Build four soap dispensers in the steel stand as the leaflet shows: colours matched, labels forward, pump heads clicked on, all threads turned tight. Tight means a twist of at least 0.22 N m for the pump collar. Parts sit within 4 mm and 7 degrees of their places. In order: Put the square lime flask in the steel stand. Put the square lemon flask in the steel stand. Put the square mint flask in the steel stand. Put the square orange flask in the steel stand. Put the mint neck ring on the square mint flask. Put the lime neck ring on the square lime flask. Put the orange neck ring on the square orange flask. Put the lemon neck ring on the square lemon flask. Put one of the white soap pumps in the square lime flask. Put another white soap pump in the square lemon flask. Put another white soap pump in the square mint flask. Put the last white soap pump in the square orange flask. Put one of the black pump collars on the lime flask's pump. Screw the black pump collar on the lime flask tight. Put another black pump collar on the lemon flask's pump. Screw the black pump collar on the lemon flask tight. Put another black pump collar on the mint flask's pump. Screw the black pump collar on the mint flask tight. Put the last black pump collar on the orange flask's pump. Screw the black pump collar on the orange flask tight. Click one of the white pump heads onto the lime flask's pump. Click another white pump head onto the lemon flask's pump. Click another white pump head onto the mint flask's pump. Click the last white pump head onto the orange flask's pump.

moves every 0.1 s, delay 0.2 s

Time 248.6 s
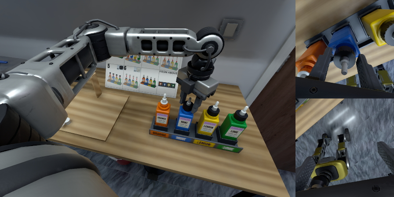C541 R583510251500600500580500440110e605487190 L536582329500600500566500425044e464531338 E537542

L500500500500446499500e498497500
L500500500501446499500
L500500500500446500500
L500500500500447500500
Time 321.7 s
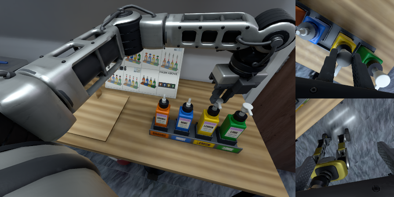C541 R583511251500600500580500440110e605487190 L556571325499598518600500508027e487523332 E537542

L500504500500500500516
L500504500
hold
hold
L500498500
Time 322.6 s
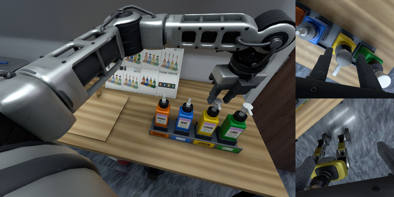C541 R583511251500600500580500440110e605487190 L556571325499598518600500508043e487523332 E537542

L468489504500498500500
L457498505
L451502506499498501500
L448503506
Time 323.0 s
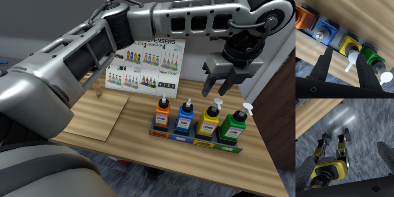C541 R583511251500600500580500440110e605487190 L548564326499598519600500510043e479520334 E537542

L448504506500498500500
L448504506500498500500
L448505506499498501500
L448506506e445505492
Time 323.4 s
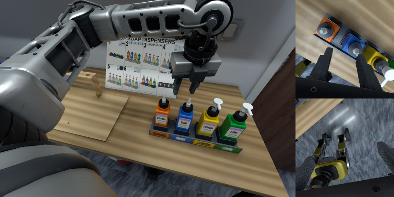C541 R583511251500600500580500440110e605487190 L525565329498598519599499512043e457522338 E537542

L449509506500498501500e446504487
L449511505
L450513505499498500500
L451515506499498500500
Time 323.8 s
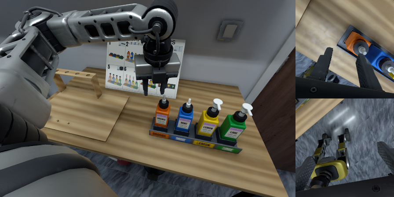C541 R583511251500600500580500440110e605487189 L505568331498598518599500514043e433525334 E537542

L451516506500498501500
L451516505500498501500
L451516505
L451516506500498500500
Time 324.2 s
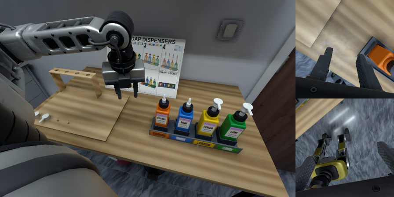C541 R583511251500600500580500440110e605487190 L480575334497598518598500517043e410530321 E537542

L450516506
L450516505500498500500e472503451
Re500501501 L451516505e478504453
L451516506500498501500e484503456
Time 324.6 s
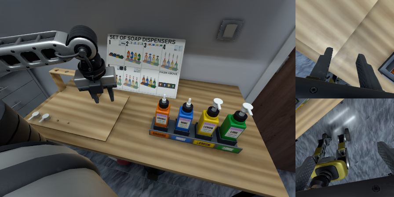C541 R583511251500600500580500440110e605487190 L458582336497598517598500520043e393532301 E537542

L451516506500498500500e489500460
L451516506500498500500e492499464
L451516505e494498467
L451516505500498501500e497499473
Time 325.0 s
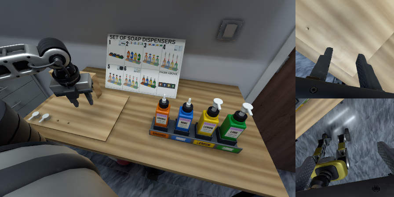C541 R583511251500600500580500440110e605487190 L436589338496598517597500523043e385533280 E537542

L451516505e498502478
L451516506500498500500
L451516506
L452515506500498500500e500502493
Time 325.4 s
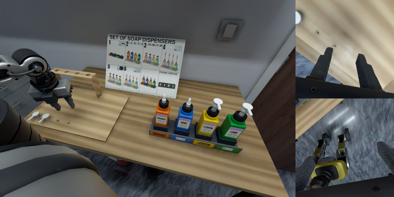C541 R583511251500600500580500440110e605487190 L414596341495598517597500525043e383533268 E537542

L456514505e500505495
L463512504501499501500e500503497
L474508503e500501499
L485505502500499500500e500501500
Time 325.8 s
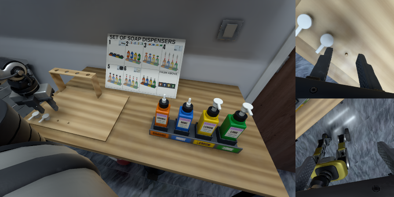C541 R583511251500600500580500440110e605487190 L393603343496599516596499527043e383534265 E537542

L493502501e500502501
hold
hold
hold
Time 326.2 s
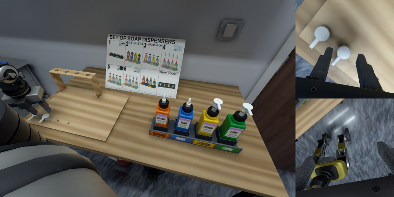C541 R583511251500600500580500440110e605487190 L385606344496599517596500528043e383535265 E537542

L500504500
L500509500
L501513500
L501515500
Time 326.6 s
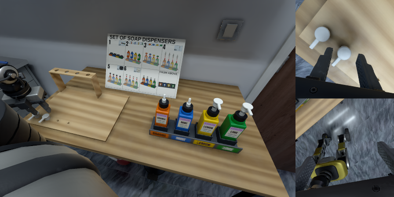C541 R583511251500600500580500440110e605487190 L385607344495598517596500529043e383535265 E537542

L500513500
L500510500
L500505500
L500501500
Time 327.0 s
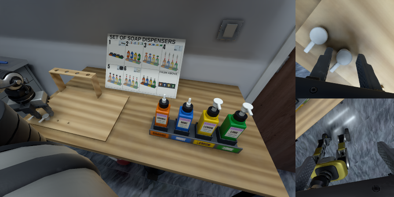C541 R583511251500600500580500440110e605487190 L385612344495598517596500528043e383536266 E537542

hold
L500500500500500500473
hold
hold
hold
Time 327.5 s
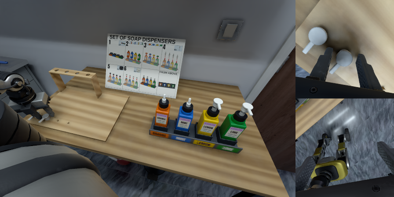C541 R583511251500600500580500440110e605487190 L385614344495598517596500529038e383536267 E537542

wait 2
L500494500
L501487500e500501496
L508479499
L517473498
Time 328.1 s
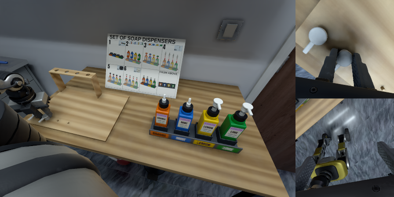C541 R583511251500600500580500440110e605487190 L385613344495598517596500528027e383536266 E537542

L530475497
L542481496e500496503
L548484496e500499506
L550484495e500499510
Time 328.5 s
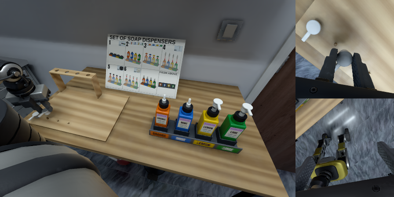C541 R583511251500600500580500440110e605487190 L393603343495598517596500529027e383534264 E537542

L551483495e501500516
L550484495
L550484496
L550484495
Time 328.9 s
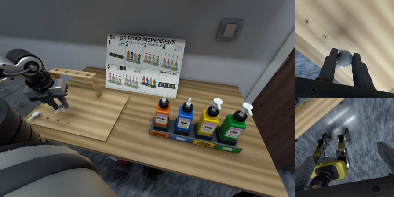C541 R583511251500600500580500440110e605487190 L412596341495598517596500529027e383533269 E537542

L550484495e508502536
L550484496e512502542
L550484496e516501545
L550484495500500500500
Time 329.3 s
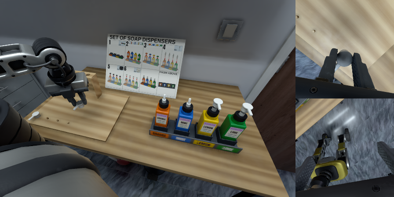C541 R583511251500600500580500440110e605487190 L437588339495598517596500529027e385532283 E537542

L550483495
L550484495
L550484496
L551484496
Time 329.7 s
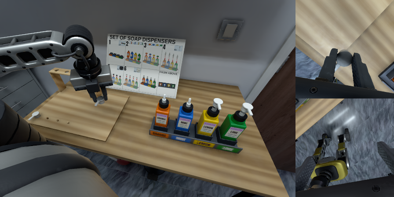C541 R583511251500600500580500440110e605487190 L459580337495598517596500529027e395532304 E537542

L551484495
L550484495e549488534
L550484496
L550484495
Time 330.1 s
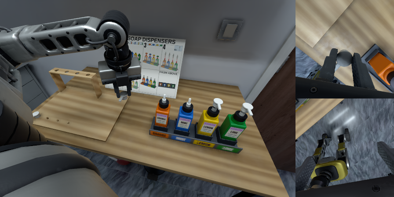C541 R583511251500600500580500440110e605487190 L482573335495598517596500529027e414530324 E537542

L551487495
L552490495
L552493495e552482507
L552495495e551481502
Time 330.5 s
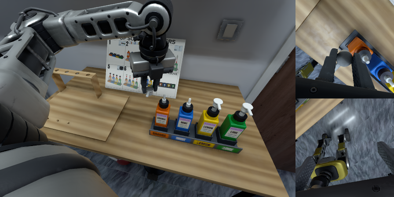C541 R583511251500600500580500440110e605487190 L504566333495599516596501529027e437525335 E537542

L547497496
L540500497
L528501498
L517500498
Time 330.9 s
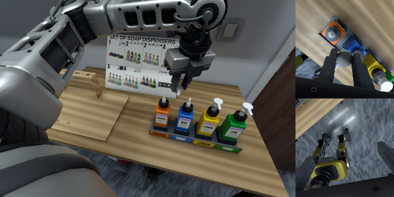C541 R583511251500600500580500440110e605487190 L524564331494598516596501529027e460518337 E537542

L508500499
hold
hold
hold
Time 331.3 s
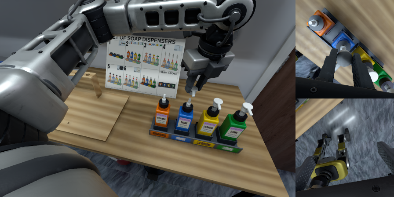C541 R583511251500600500580500440110e605487190 L535564330495599516596500529027e469518336 E537542

L499505500
L499511500
L499514500501500500500
L499514500
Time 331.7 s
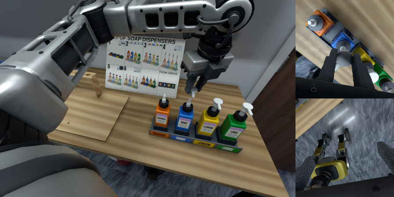C541 R583511251500600500580500440110e605487190 L535565330495599516596500528027e468519336 E537542

L500513500
L500512500
L500513500
L500513501
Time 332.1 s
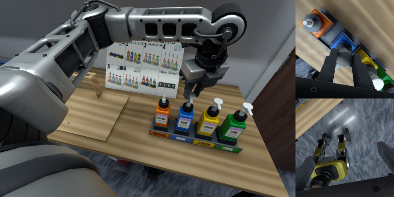C541 R583511251500600500580500440110e605487190 L535571330495598517596500528027e468521337 E537542

L500512501
hold
L500505500
L500501501
L500498501
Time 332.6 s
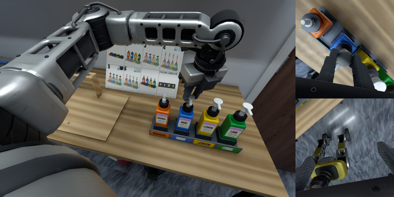C541 R583511251500600500580500440110e605487190 L536572330495598518596499529027e468523337 E537542

L500496500
L500496500
hold
hold
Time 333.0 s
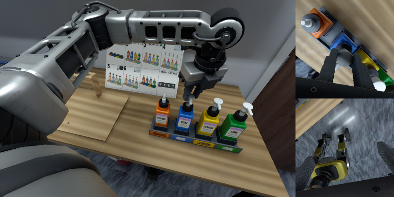C542 R583511251500600500580500440110e605487190 L535572330495598517596500528027e468522337 E537542

hold
L500502500
L500504500500500500516
hold
L500501500
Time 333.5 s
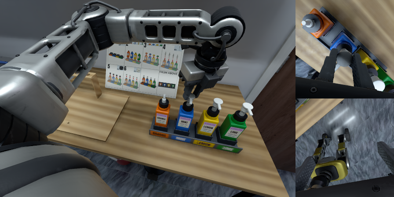C541 R583511251500600500580500440110e605487190 L535572330495598517596500528027e468522337 E537542

hold
L500499500
L499492500
L498484500
L490481501
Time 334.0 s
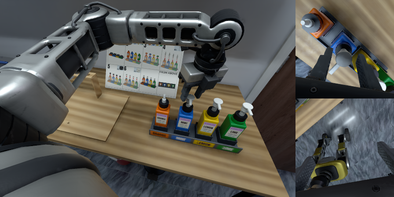C541 R583511251500600500580500440110e605487190 L535572330495598517596500528043e468522337 E537542

L480483502
L466491504500499500500
L455500505
L449505506500499500500
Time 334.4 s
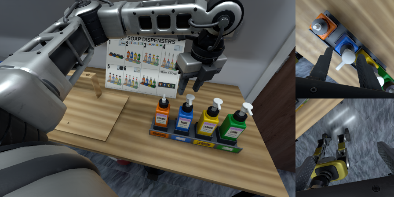C541 R583511251500600500580500440110e605487190 L531565331495598517596500528043e463519337 E537542

L448507506e447504493
L448508505499499501500e447506489
L448510505
L448513506500499501500
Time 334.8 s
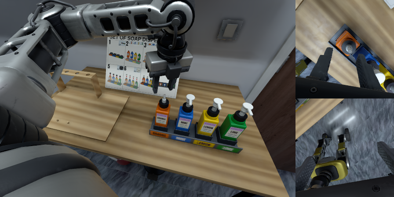C541 R583511251500600500580500440110e605487190 L509566333495598518595499530043e441521336 E537542

L449514506500498500500
L450514505
L450515505500499501500
L450515506500499501500
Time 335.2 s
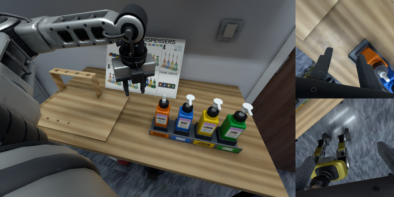C541 R583511251500600500580500440110e605487190 L489571335495598517595499531043e417527326 E537542

L449515506
L449515505500499500500
L449515505e472509452
L450515505500499501500e477509454
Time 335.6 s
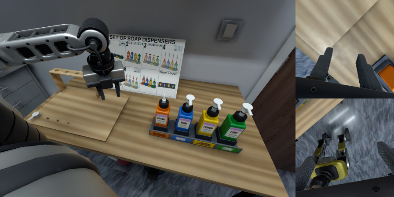C541 R583511251500600500580500440110e605487190 L464579338495598517595500533043e398532308 E537542

L450515506500498501500e482505457
L450515506e486504458
L449515506500499500500
L450515506
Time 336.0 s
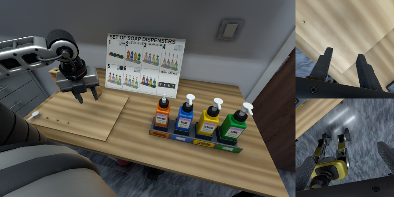C541 R583511251500600500580500440110e605487190 L441585340494598517594500535043e387534287 E537542

L449515505500499500500e496501472
L450514505e498504477
L450515505500499501500e499504483
L450515506500499501500e499501487
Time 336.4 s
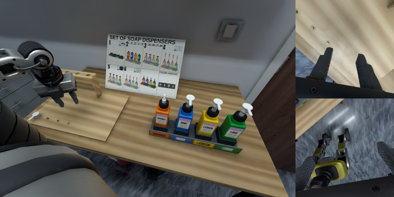C541 R583511251500600500580500440110e605487190 L418592342494598516593500536043e384536272 E537542

L449515506500499500500e500502492
L450514506500499500500e500503495
L450515505e500503499
L454514504500499501500e500503502
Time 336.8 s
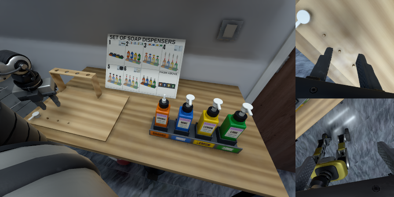C542 R583511251500600500580500440110e605487190 L396599345494599516593500537043e383538266 E537542

L461511504e501504504
L473507504501499501500
L484505503
L493503501
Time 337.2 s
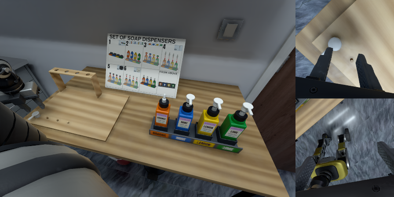C542 R583511251500600500580500440110e605487190 L376605346494599516592500538043e383539267 E537542

L499500501500500500500
hold
hold
Re498505502 L500503500e500507499
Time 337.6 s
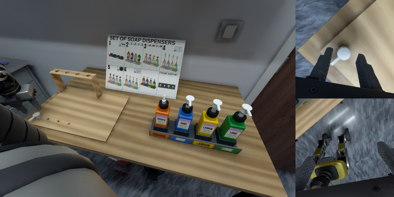C541 R583512251500600500580500440110e606487189 L371607347493598516592500539043e384540268 E537542

L500508499
L500513499
L500515500
L501514500
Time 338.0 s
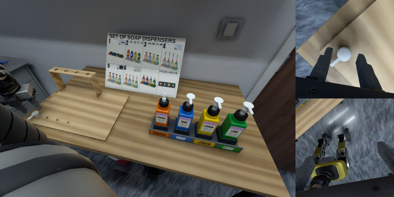C542 R583510251500600500580500440110e605486190 L371607347493598516592500539043e384540268 E537542

L500510500
L500505500
hold
L500500500
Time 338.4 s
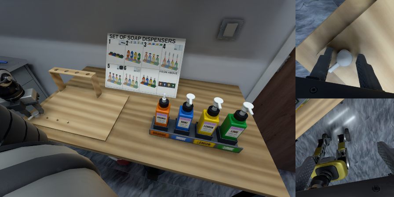C541 R583510251500600500580500440110e605486190 L371613347493598516592500539043e384541269 E537542

L500500500500500500473
hold
hold
hold
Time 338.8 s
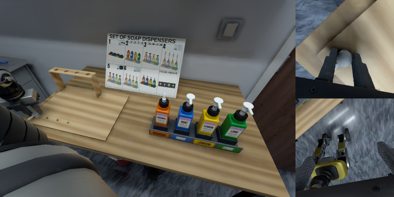C541 R583510251500600500580500440110e605486190 L372613347493598516592500539027e384541269 E537542

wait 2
L500494500
L501486500
L508477499e499496495
L518472498e499495494
